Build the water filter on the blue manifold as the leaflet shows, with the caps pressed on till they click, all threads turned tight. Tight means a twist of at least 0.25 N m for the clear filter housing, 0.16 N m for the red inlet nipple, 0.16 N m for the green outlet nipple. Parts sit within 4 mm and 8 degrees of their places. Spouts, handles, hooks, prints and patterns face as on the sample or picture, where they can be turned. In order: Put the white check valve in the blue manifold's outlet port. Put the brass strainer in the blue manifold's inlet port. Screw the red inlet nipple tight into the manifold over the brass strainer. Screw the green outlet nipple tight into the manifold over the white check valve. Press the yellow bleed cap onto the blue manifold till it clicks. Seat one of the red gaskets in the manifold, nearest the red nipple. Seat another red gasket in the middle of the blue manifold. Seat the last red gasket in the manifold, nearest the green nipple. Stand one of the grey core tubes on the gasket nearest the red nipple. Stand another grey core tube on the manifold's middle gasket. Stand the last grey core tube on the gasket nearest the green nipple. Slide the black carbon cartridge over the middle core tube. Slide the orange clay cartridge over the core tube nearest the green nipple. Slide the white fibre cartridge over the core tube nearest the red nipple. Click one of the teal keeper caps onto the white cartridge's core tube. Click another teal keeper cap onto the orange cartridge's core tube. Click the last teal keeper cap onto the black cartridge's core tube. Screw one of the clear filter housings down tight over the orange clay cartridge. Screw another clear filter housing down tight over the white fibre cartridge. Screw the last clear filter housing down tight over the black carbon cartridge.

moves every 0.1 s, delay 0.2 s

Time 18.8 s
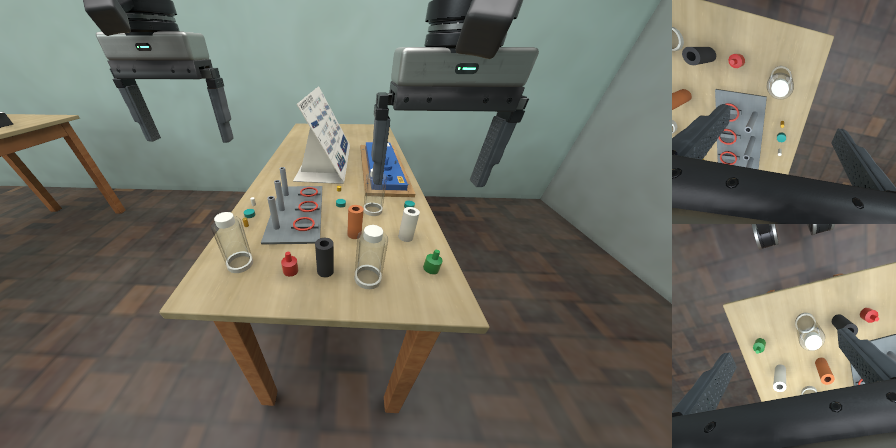C537 R527536314500600500400500506110e588493276 L442533343500600500400500505110e407494282 E503537

hold
R500497500 L500497500
R500491500e500491500 L500491500e500491500
R500483500e500482500 L500483500e500482500
R500477500e500478500 L500476500e500478500
R500475500e499478500 L500474500e501478500
R500476500e499478500 L500476500e501478500
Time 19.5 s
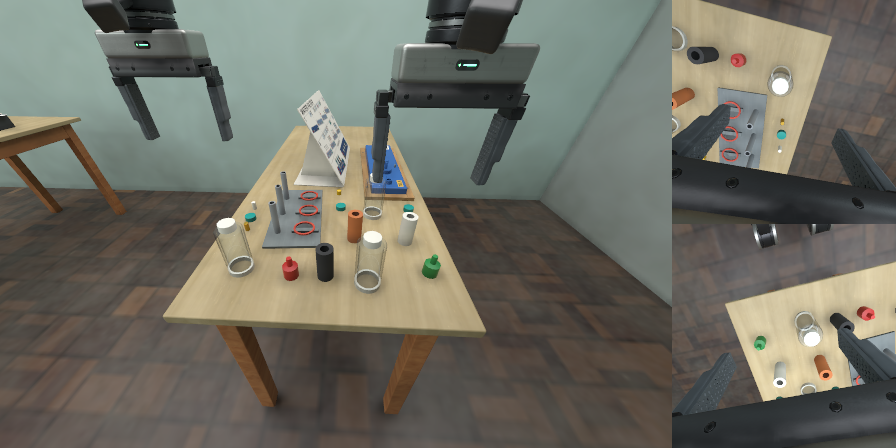C537 R527536314500600500400500506110e587494276 L442532343500600500400500505110e407495282 E503537

R500478500e500479500 L500479500e500479500
R500480500e500479500 L500480500e500479500
R500484500e501481500 L500484500e499480500
R500491500e502487501 L500491500e498486500
Re501495501 L500498500
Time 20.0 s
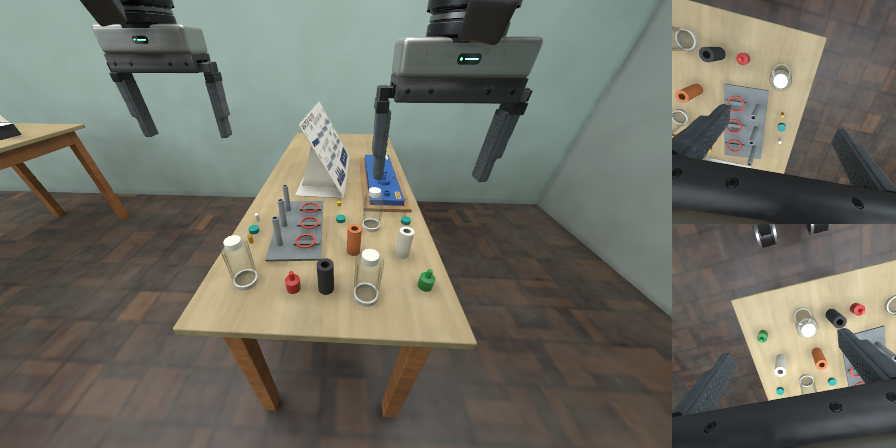C537 R527535314500600500400500505110e587492276 L442531343500600500400500505110e408493282 E503537

hold
hold
hold
R510503497500503500500 L502499491500500500460
R521508495500506500500 L503500480500500500460
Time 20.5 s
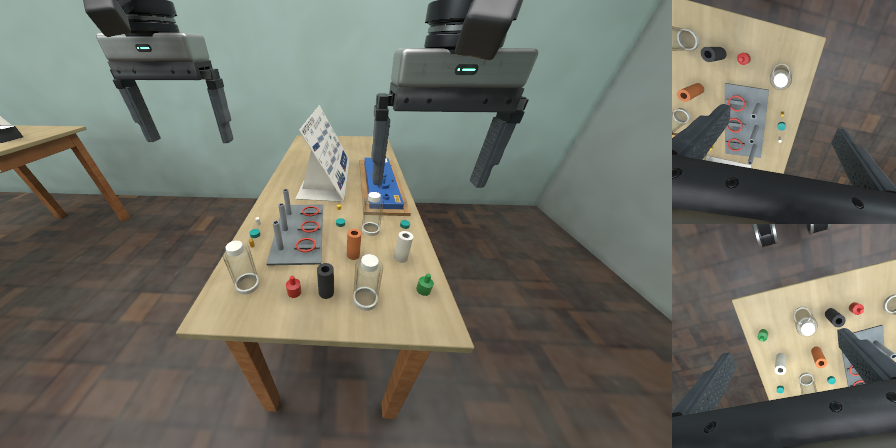C537 R527537314500600500400500506110e588493277 L442533343500600500400500505110e407494282 E503537

R535514492500512500500 L505499466500500500460
R546518489500519500500e538512476 L506499456500500500461
R554520487500526500500e541515469 L508500448
R557521486500531500500e541520466 L508500444e478499471
R558523486500534500500e538525464 L507499446e481500473
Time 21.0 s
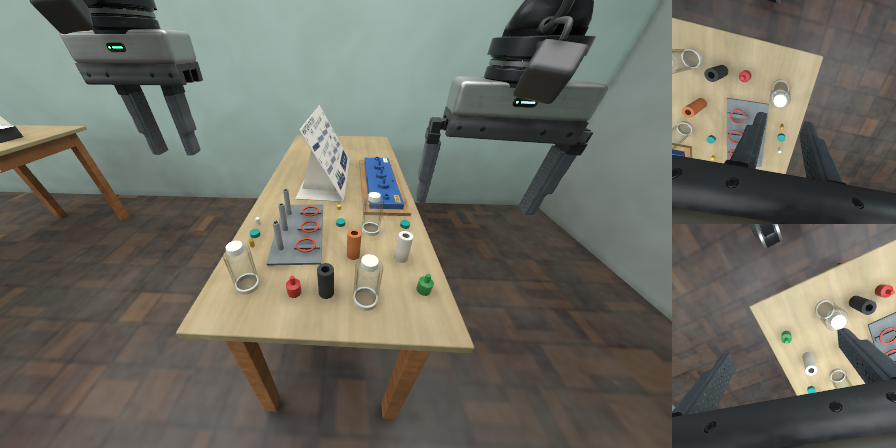C537 R547544309500600500406500534110e605499266 L444533324500600501400500506035e397493271 E503537

R558523486500536500500e535528463 L507499452e485501478
R558522487500537500500e530531462 L506500463e490501484
R558522487500537500500e525534463 L504500474
R558523486499535499500e521536463 L502500487
R557522487499533499500 L500500496
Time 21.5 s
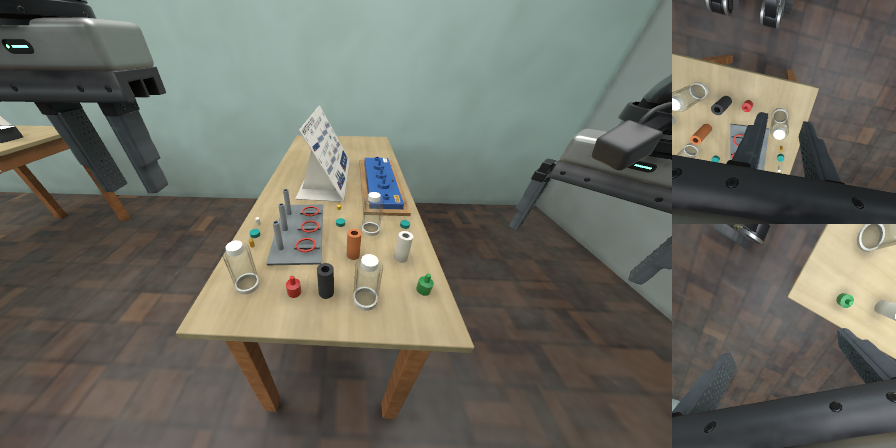C537 R579557301499600501448499586110e623515245 L447533301500600501400500505035e390493260 E503537

R555521488500528499500
R551519488500522499500
R540515491500515499500
R527510494500509499500
R514505497
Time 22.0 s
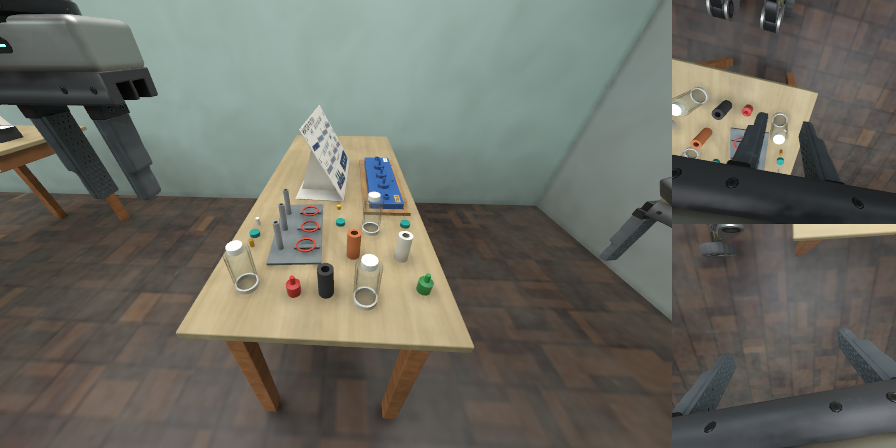C537 R606568294499600500493500600110e628534229 L447533300500600500400500505035e389493260 E503537

R505501500500501500500
hold
hold
hold
hold
B499500497
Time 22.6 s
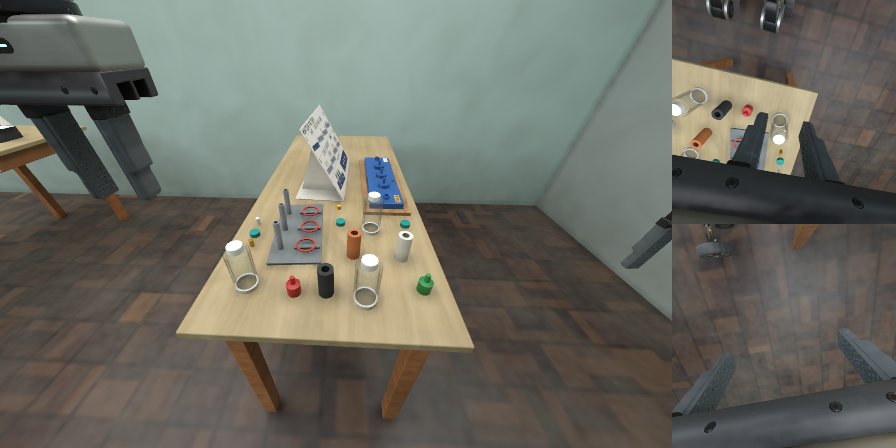C537 R610569294500600500497500600110e629535227 L447533300500600500400500505035e389493260 E503537

B496500490
B492500479
R501500498 B487500468
L501499500 B482501458
B479501449
B476501440
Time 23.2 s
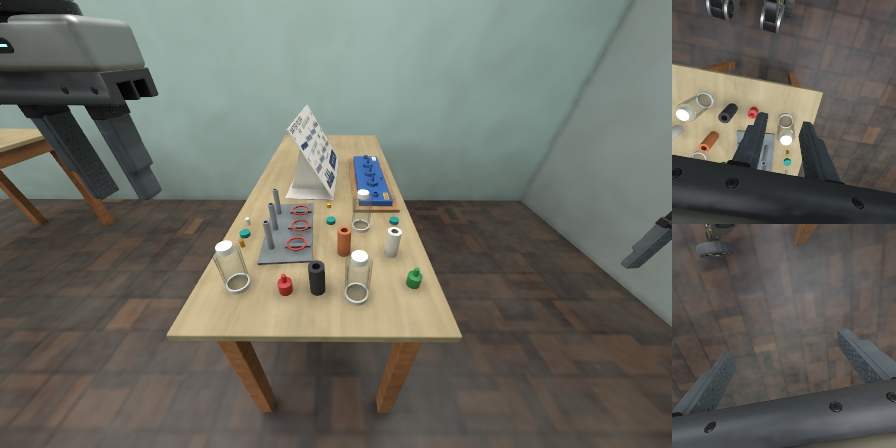C538 R610569293500600500497500600110e629536223 L447533300500600500400500505035e390493261 E503537

L501500500 B473502433
R501500499 B471502428
B470502425
B469502423
B468502422
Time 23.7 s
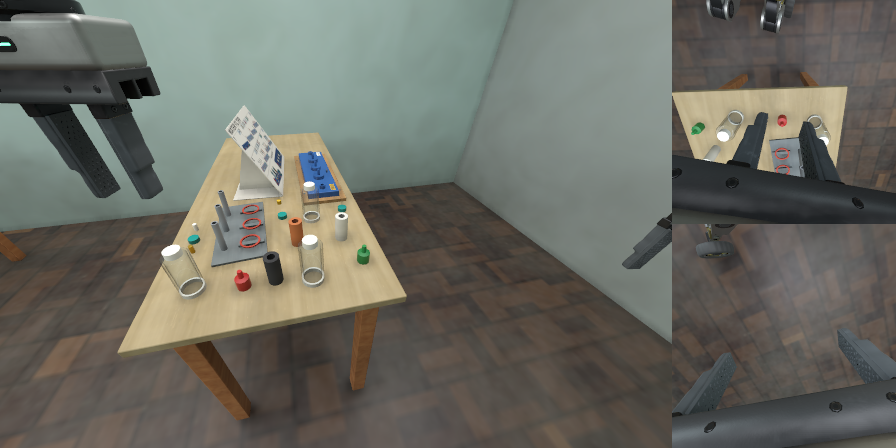C537 R610569293500600500497500600110e629536221 L448532300500600500400500505035e391493262 E503537

B469502423
B470502425
B472502429
B474502435
B477502443
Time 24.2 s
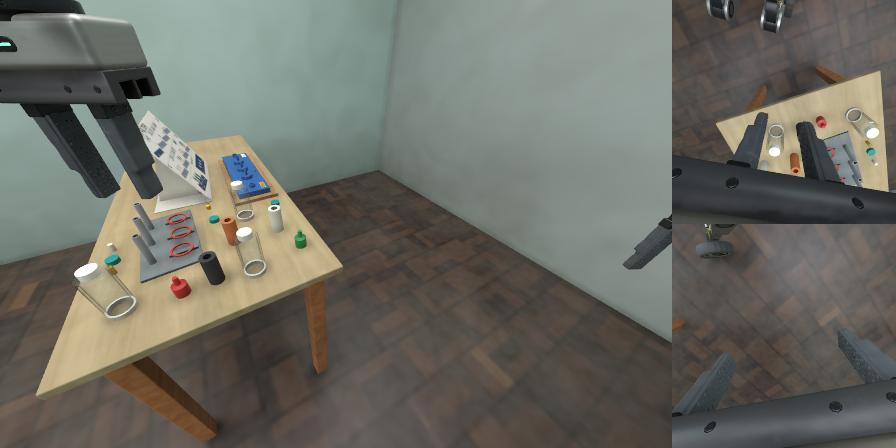C537 R610569293500600500497500600110e629536222 L448532300500600500400500505035e391493262 E503537

R499500501 B480501451
B484500460
B488500470
L499501500 B492500481
R499500501 B497500492
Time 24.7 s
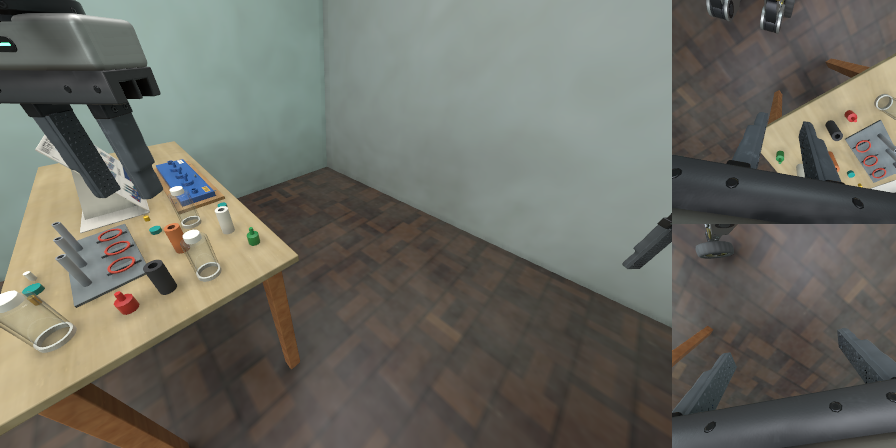C537 R610569293500600501497499600110e629536225 L448532300500600500400500505035e390493261 E503537

R499500501 B504500496
B513500493
B522500486
L500500501 B531500480
L500500501 B540499475
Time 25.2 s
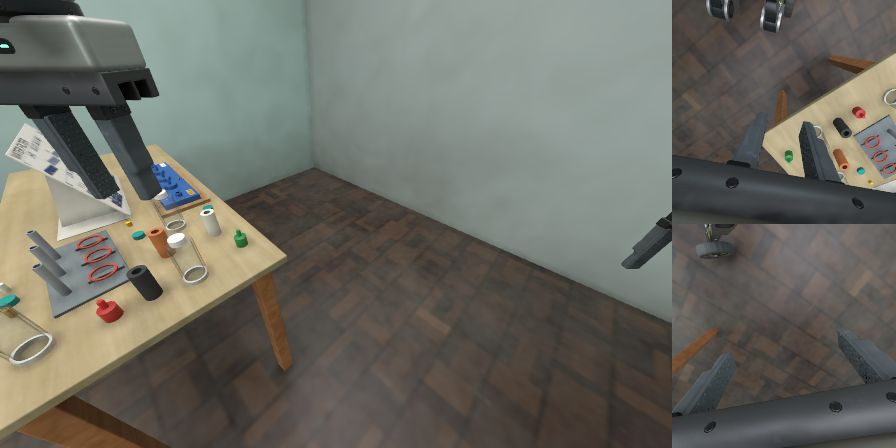C537 R610569294500600501497499600110e629536228 L448533300500600500400500505035e390493263 E503537

B548499470
B554498466
B560498462
B564497459
R501500500 B566497458
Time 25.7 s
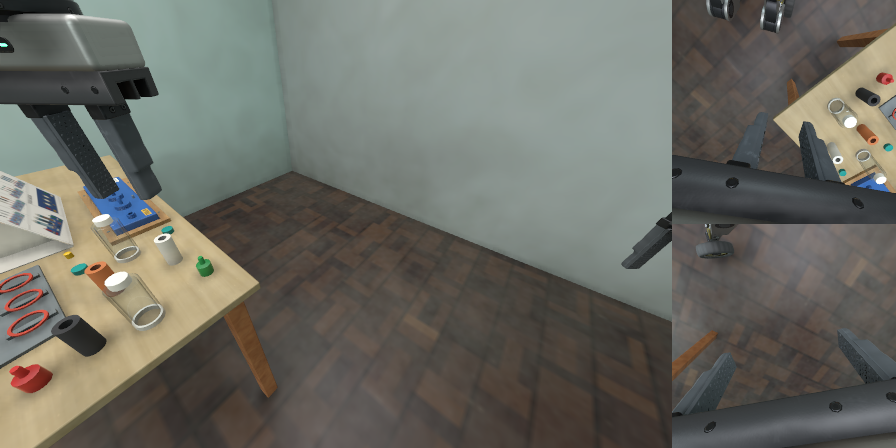C537 R610569293500600500497500600110e629536227 L447532300500600500400500505035e389493260 E503537

L501500501 B568497457
B568498457
B567498457
B564497459
B560497462
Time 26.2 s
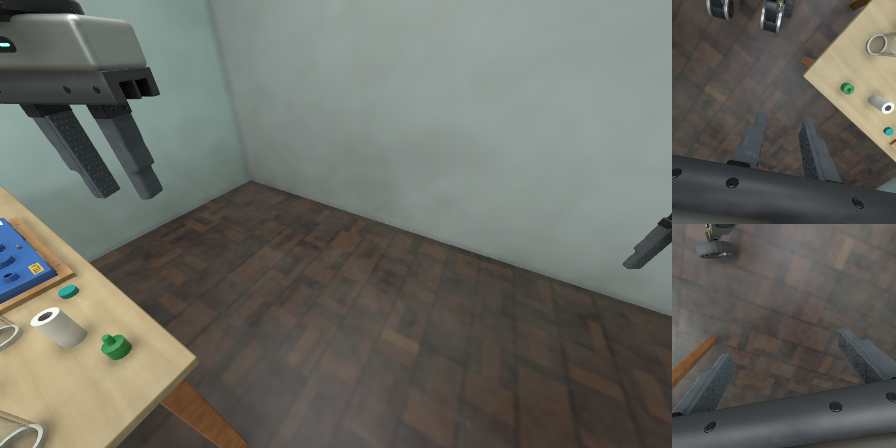C538 R610569293500600500497500600110e629536228 L448533300500600500400500505035e391493266 E503537

B555498465
B549499469
R499500500 B542499474
B534499479
B525500484
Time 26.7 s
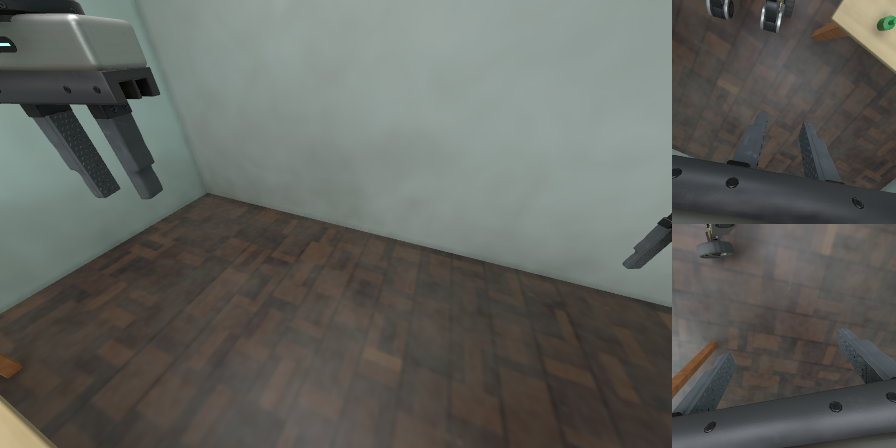C538 R610569293500600500497500600110e629536227 L448533300500600500400500505035e390493260 E503537

L499500498 B515500490
hold
hold
hold
hold
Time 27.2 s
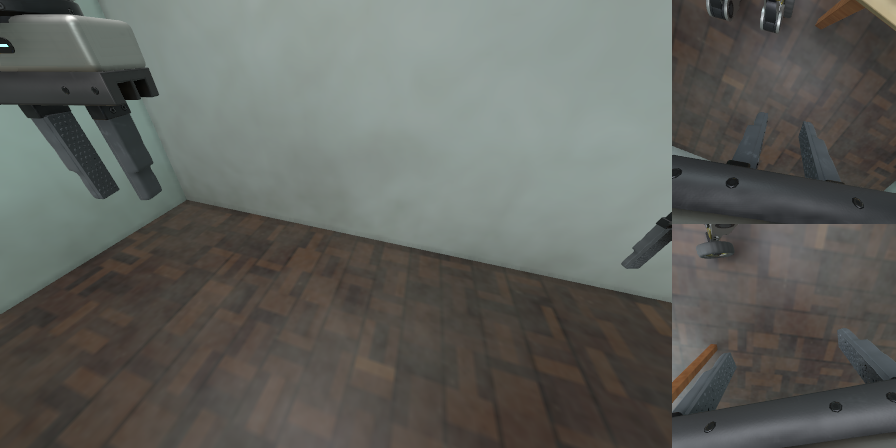C538 R610569293500600500497500600110e629535227 L447533300500600500400500505035e389493260 E503537

R500500501
hold
hold
hold
B503500504
B508500512
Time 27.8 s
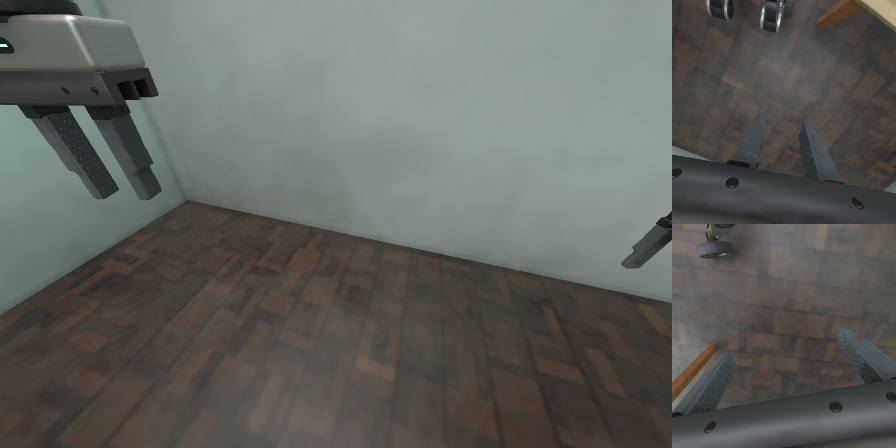C537 R610569294500600500497500600110e629535227 L447533300500600500400500505035e389493260 E503537

B514500520
B519501528
B525501536
R499500501 L499500500 B530501544
B534501551
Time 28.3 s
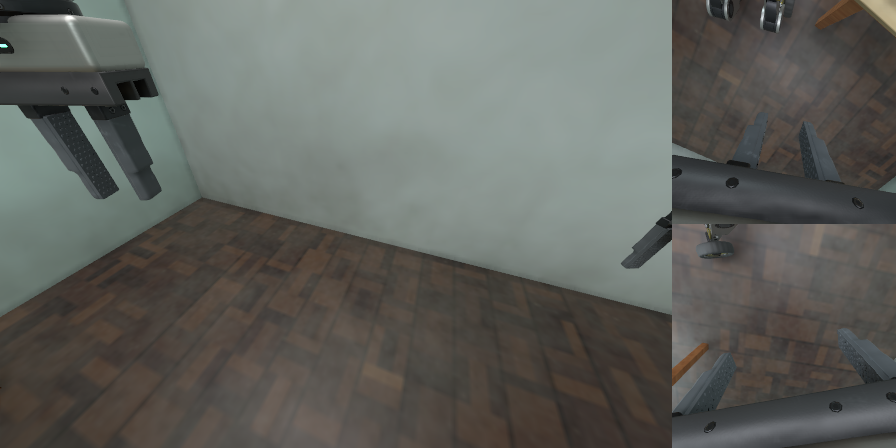C537 R610569294500600500497500600110e629535227 L447533300500600500400500505035e389493260 E503537

B538502557
B543503563
R499500501 B546503568
L499501501 B549503572
B551503576
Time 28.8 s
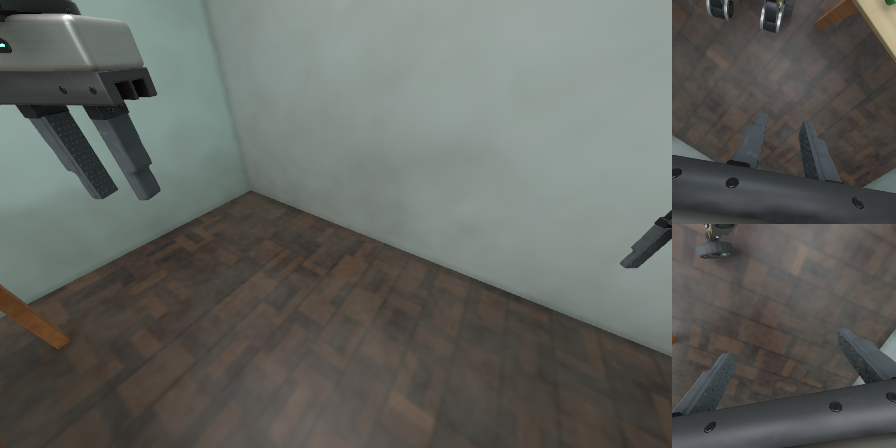C537 R610569294500600500497500600110e629535227 L447532300500600500400500505035e389493260 E503537

B553504579
B555505581
B556505582
B555504582
B555504581
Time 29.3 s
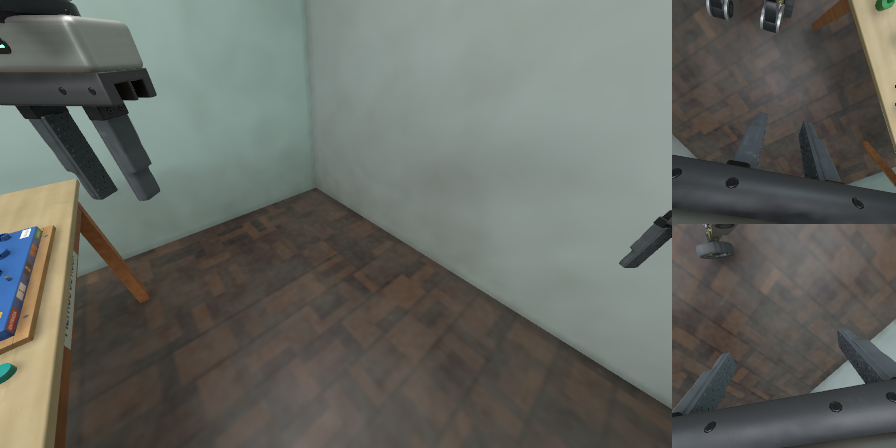C537 R609569294500600500497500600110e629535227 L447533300500600500400500505035e389493260 E503537

B554504580
B552504578
B550503575
B548503571
B545503566
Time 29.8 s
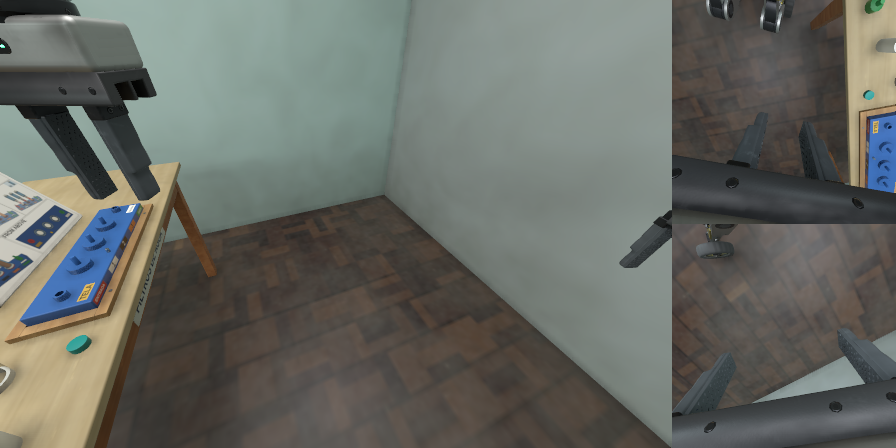C537 R610569294500600500497500600110e629535227 L447533300500600500400500505035e389493260 E503537

B541502560
B536502554
B532502547
B527501540
B522500533
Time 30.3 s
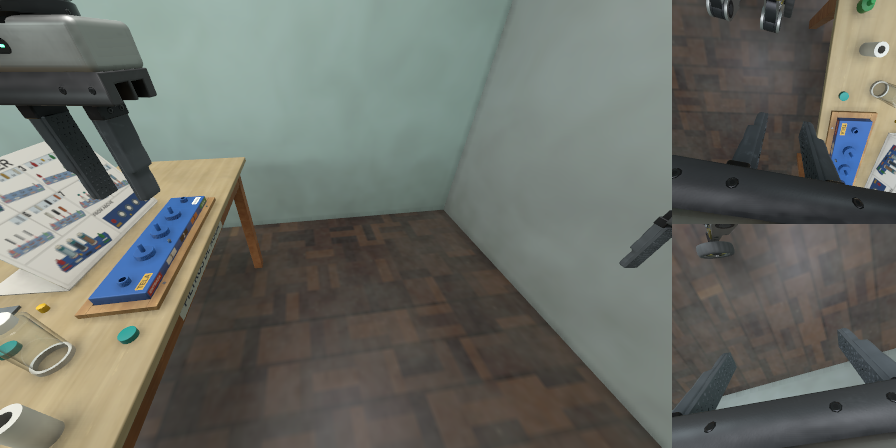C538 R609569294500600500497500600110e629535223 L447533300500600500400500505035e390493260 E503537

R501500499 L501499499 B517500525
B511500517
R501500499 L501500500 B506500509
R501499498
hold
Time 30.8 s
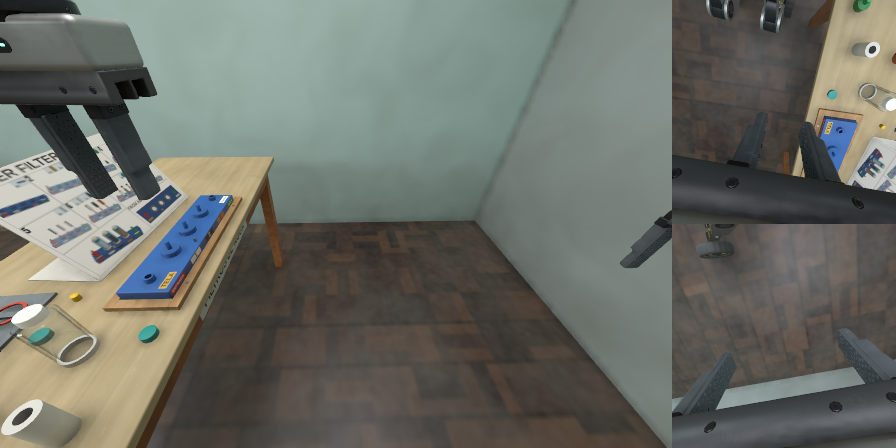C538 R610569294500600500497500600110e629535227 L447533300500600500400500505035e389493260 E503537

hold
hold
hold
B503500502
B510500507
B519500515
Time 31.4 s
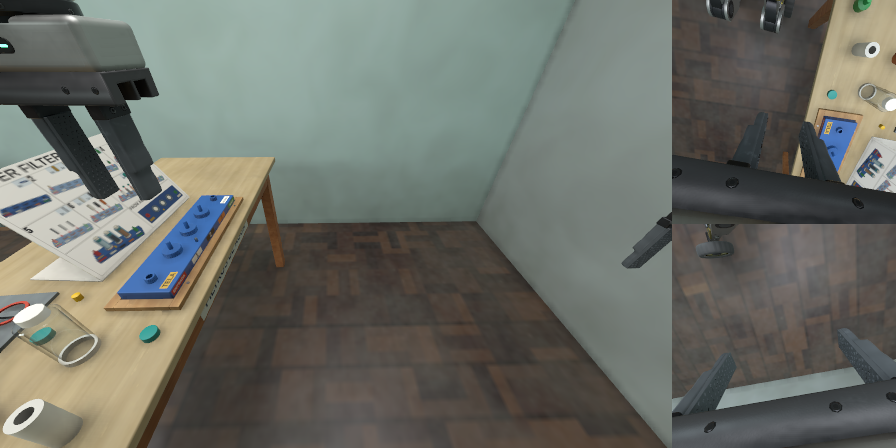C537 R610569294500600500497500600110e629535227 L447533300500600500400500505035e389493260 E503537

B529501522
B538501529
B546501535
B553502540
B559503544
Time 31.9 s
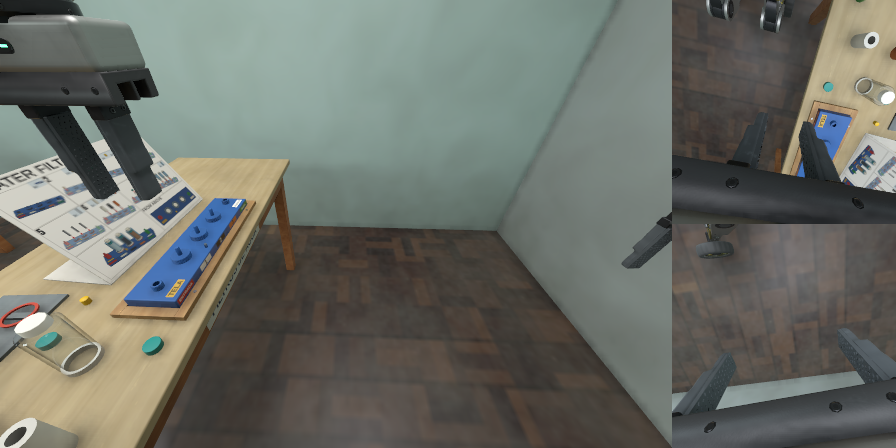C537 R610569294500600501497499600110e629535227 L447533300500600500400500505035e389493260 E503537

R499500502 B563503548
L499500500 B566503550
B567503552
B568503552
B567503551
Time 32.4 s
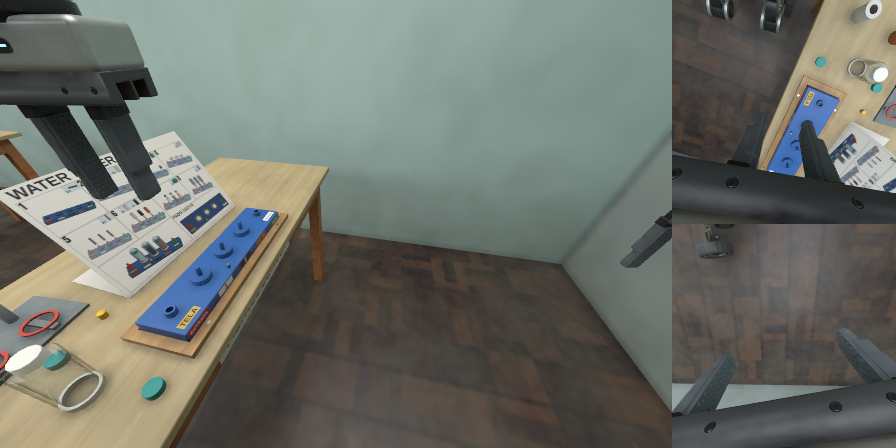C537 R610569294500600500497500600110e629535227 L447532300500600500400500505035e389493260 E503537

B565503550
B561503547
B556503543
B550502538
B543501533
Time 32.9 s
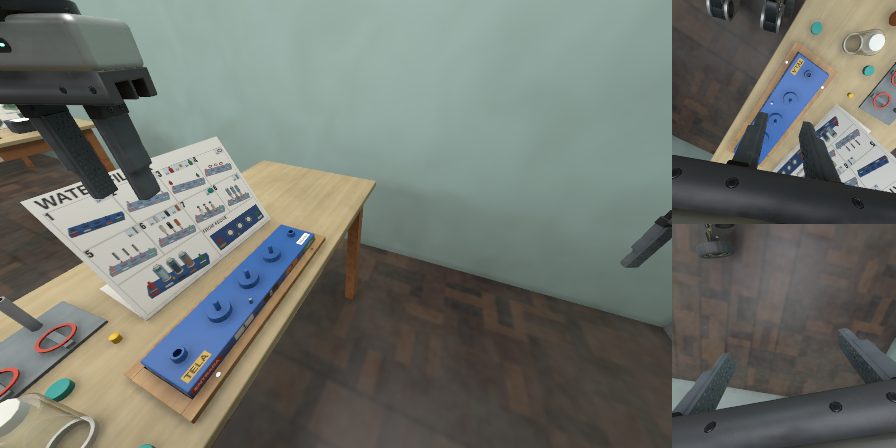C538 R610569294500600500497500600110e629535227 L447533300500600500400500505035e389493260 E503537

B535501526
R500500498 B526500520
L500500499 B516500513
R501499498 L501500499 B507500506
B501500506
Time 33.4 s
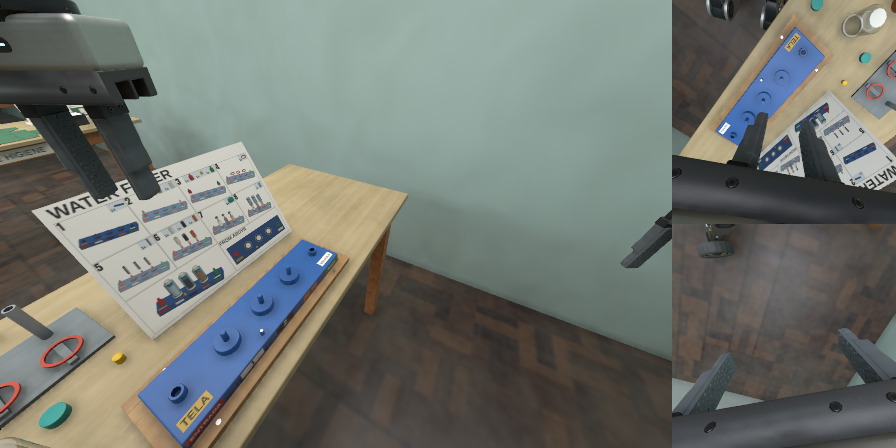C538 R610569293500600500497500600110e629535227 L447533300500600500400500505035e389493260 E503537

B499500513
B499500515
hold
hold
hold
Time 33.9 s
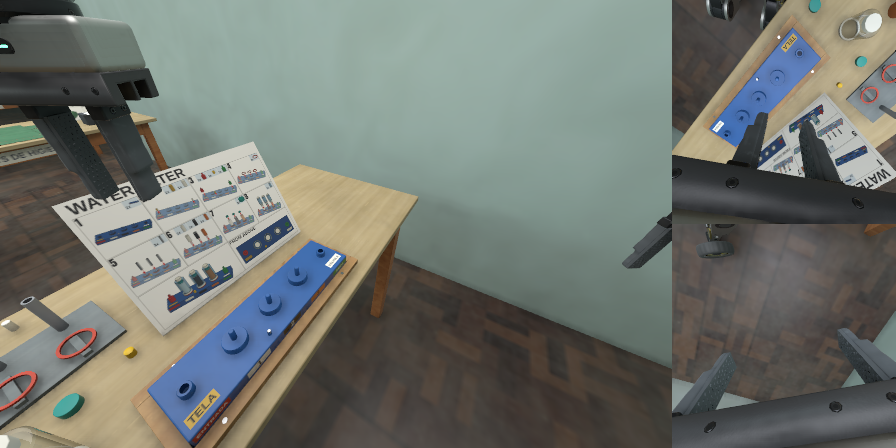C537 R610569293500600500497500600110e629535227 L448533300500600500400500505035e389493260 E503537

hold
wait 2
E503502
E518513
E538528
E550537
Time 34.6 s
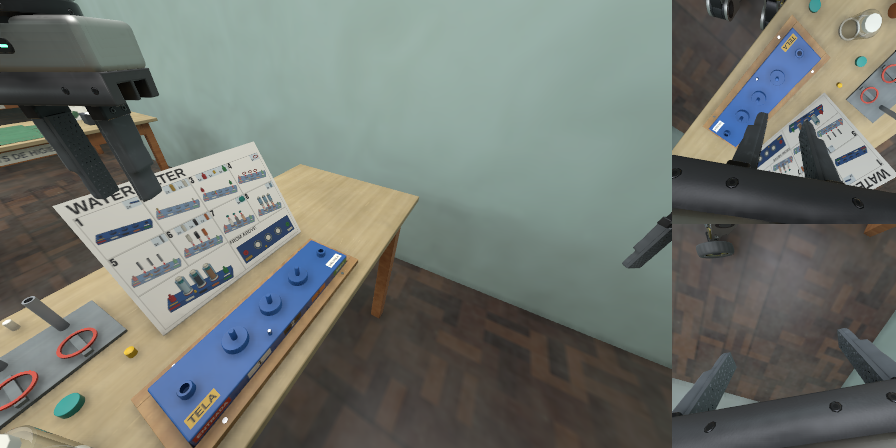C538 R610569293500600500498500600110e629535226 L448533300500600500400500506035e389493261 E503537

E542531
hold
hold
hold
hold
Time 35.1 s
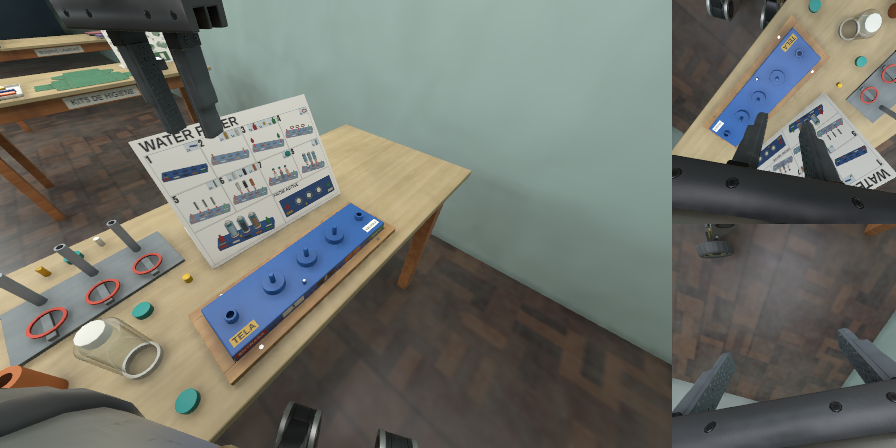C546 R621565271500600500517500599110e626532202 L463529310500600500403500525035e398490282 E514546

hold
hold
L491505503500499500500
L481511507500497500500
L468517511500493500500
L459522514500490500500
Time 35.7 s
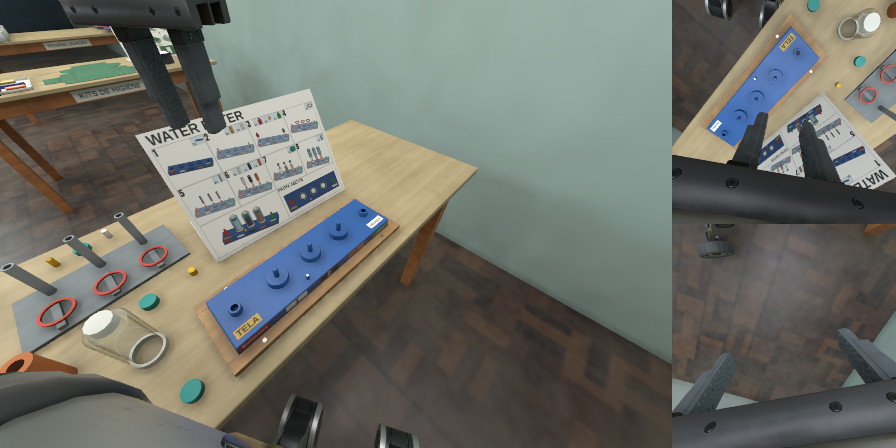C546 R621565270500600500518500598110e626532201 L461531311500600500403500525035e397491283 E515546

L452526517500486500500
L448528518500484500500
L447529518500482501500
L447529518500480501500
L447528519500479501500
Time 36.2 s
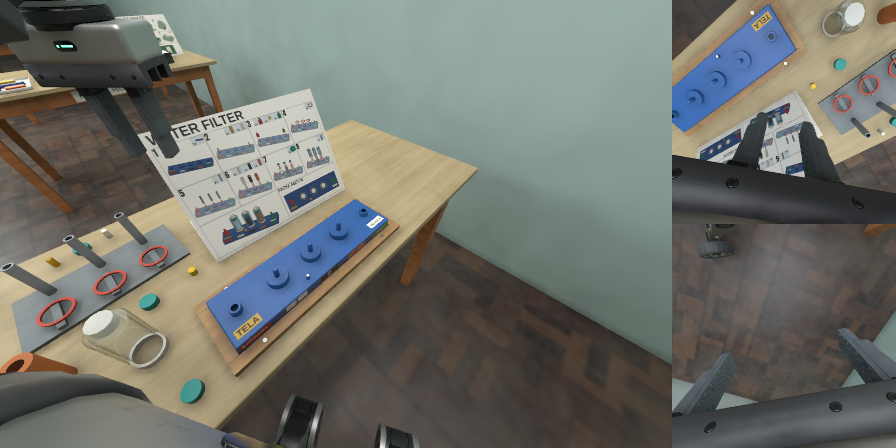C546 R621565270500600500518500598110e626532201 L434545320500600500400500498035e381514277 E515546

L447529519500478501500
L447529519500477501500
L447528519501476500500
L446528519501476500500
L447529519500477501500
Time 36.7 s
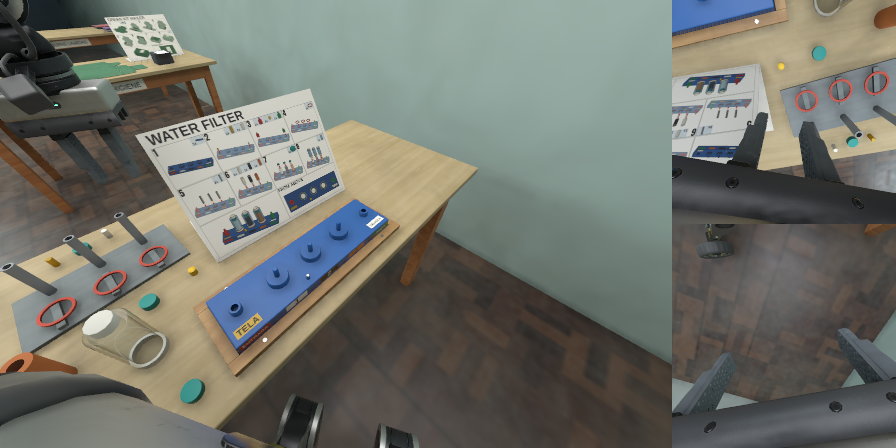C546 R621565270500600500518500598110e626532201 L408560329500600499408500461035e376528271 E515546

L449533519500477501500
L451536518501477501500
L453538517501478501500
L454539517501480501500
L454540518501481501500
